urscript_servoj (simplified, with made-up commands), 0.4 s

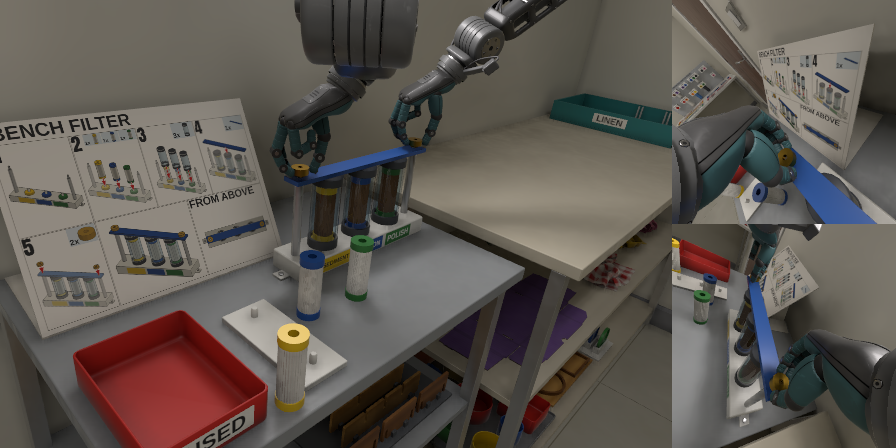R joints 10 66 -74 112 12 -17 26, 262 -217 202, 0 -1 -100, 60 80 -1, 27, tips 17 24 125, 24 66 125, 6 66 125, -10 43 56. L joints -12 9 -51 98 -36 -102 118, 260 94 201, 0 0 -100, -38 -92 0, 27, tips 15 -25 124, 24 -66 126, 6 -67 126, -10 -42 57. Torso joints 713. Base. Camera -324 630 487, 61 -66 -44, -70 -70 9
right: servoj([0.1747, 1.1560, -1.2916, 1.9562, 0.2139, -0.2992, 0.4504])
right: rq_move(185)
right: set_thumb([0.017, 0.024, 0.125])
right: set_index([0.024, 0.066, 0.125])
right: set_middle([0.006, 0.066, 0.125])
right: set_ring([-0.010, 0.043, 0.056])
left: servoj([-0.2009, 0.1656, -0.8934, 1.7166, -0.6196, -1.7793, 2.0585])
left: rq_move(184)
left: set_thumb([0.015, -0.025, 0.124])
left: set_index([0.024, -0.066, 0.126])
left: set_middle([0.006, -0.067, 0.126])
left: set_ring([-0.010, -0.042, 0.057])
set_torso([0.713])
set_base([0.000, 0.000, 0.0000])

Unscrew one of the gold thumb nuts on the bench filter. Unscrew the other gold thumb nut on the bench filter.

right: servoj([-0.2907, 0.9889, -0.8602, 2.0275, -0.3185, -0.6458, 1.1188])
right: rq_move(151)
right: set_thumb([0.015, 0.020, 0.124])
right: set_index([0.024, 0.073, 0.125])
right: set_middle([0.006, 0.073, 0.126])
right: set_ring([-0.010, 0.040, 0.064])
left: servoj([-0.1488, 0.4201, -1.0678, 1.8596, -0.5719, -1.5124, 1.7585])
left: rq_move(152)
left: set_thumb([0.015, -0.020, 0.124])
left: set_index([0.024, -0.073, 0.126])
left: set_middle([0.006, -0.074, 0.126])
left: set_ring([-0.010, -0.040, 0.063])
set_base([0.000, 0.000, -0.0003])
